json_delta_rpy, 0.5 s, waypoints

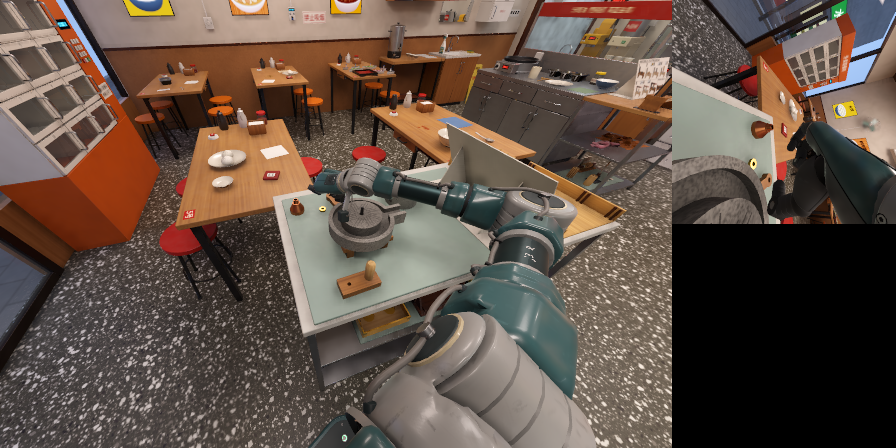R 565 -435 942, 37 -40 -84, 86 48 16, 29, tips 16 17 107, 16 77 107, 6 44 74, -10 40 66, -22 39 59. Base. Head -42 44. Camera 112 -61 1389, 53 -48 -70, -67 -74 0

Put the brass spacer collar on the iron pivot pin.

{"arm": {"position": {"x": 84.8, "y": -39.6, "z": -92.4}, "rotation": {"roll": 25.1, "pitch": 21.8, "yaw": -8.7}, "thumb": {"thumb_x": 0.1, "thumb_y": -0.2, "thumb_z": -0.1}, "index": {"index_x": -0.5, "index_y": 0.0, "index_z": -0.2}, "middle": {"middle_x": 0.5, "middle_y": 0.1, "middle_z": -0.1}, "ring": {"ring_x": 0.0, "ring_y": 0.1, "ring_z": 0.0}, "little": {"little_x": 0.3, "little_y": 0.0, "little_z": -0.2}}}
